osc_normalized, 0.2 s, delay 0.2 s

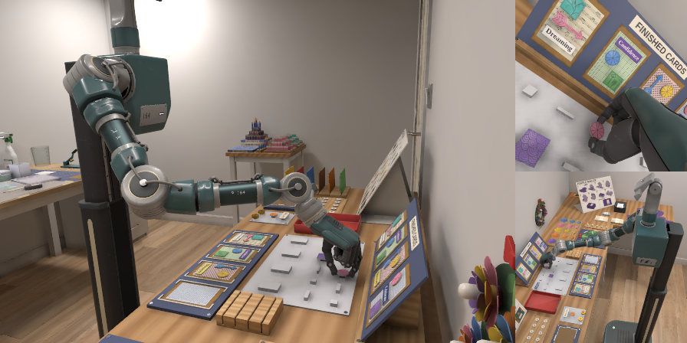R 672 -130 12, 3 0 -100, 100 -5 3, 12, tips 15 27 124, 15 66 125, 7 44 64, -10 41 57, -21 40 52. Base. Camera 740 -919 420, -31 93 -21, 95 31 -4

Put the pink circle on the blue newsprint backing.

[-0.020, -0.008, 0.072, 0.000, 0.000, 0.000, 1.00, 0.000, -0.018, 0.004, 0.001, 0.022, 0.006, 0.000, -0.001, 0.016, 0.003, 0.003, 0.010, -0.002, -0.002, 0.009, 0.000, 0.000, 0.000]
